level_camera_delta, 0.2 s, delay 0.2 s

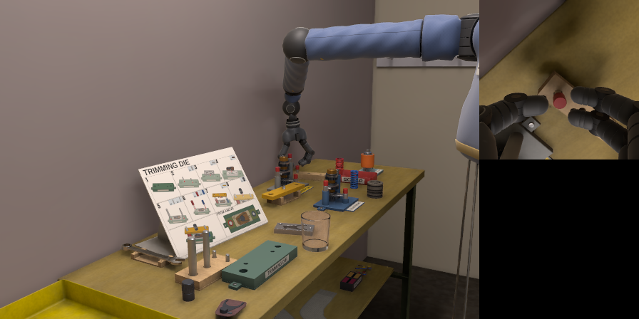R 243 516 2167, 10 100 2, 96 -10 24, 24, tips 0 -24 159, 15 23 160, -15 22 160. Base. Camera 573, -1 22 98, 100 3 0

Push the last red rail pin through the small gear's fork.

R500513498500500501487t500507500i500492500m500492500
